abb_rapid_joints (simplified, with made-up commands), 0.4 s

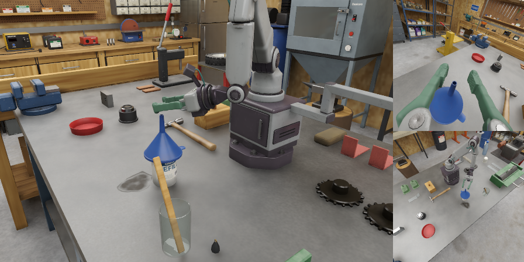R joints -27 42 140 -96 75 2, 368 -46 253, 52 -81 -26, -84 -54 -1, 42. Camera 754 644 519, -54 -74 -40, -81 59 0
MoveAbsJ [-27.1,42.3,139.5,-95.9,74.9,2.2], v10, fine, tool0;
g_MoveTo 42.4;

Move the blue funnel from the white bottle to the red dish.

MoveAbsJ [-27.1,47.2,138.9,-97.0,75.1,6.4], v60, fine, tool0;
